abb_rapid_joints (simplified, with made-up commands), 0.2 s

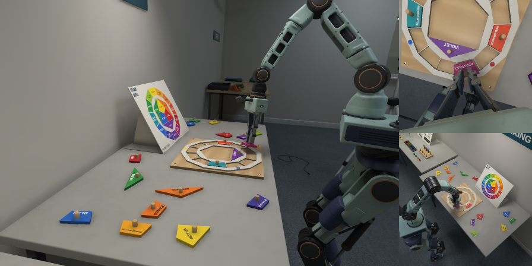R joints 13 36 26 120 -19 25 -21, 447 96 77, 3 12 -99, 71 -70 -7, 11. Torso joints 375. Base. Camera 158 1180 427, 43 -85 -29, -89 -46 4
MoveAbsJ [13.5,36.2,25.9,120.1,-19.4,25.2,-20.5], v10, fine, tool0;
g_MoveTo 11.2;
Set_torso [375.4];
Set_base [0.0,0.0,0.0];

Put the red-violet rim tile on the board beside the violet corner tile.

MoveAbsJ [12.6,37.6,24.9,119.6,-20.0,24.1,-20.0], v50, fine, tool0;
g_MoveTo 0.0;
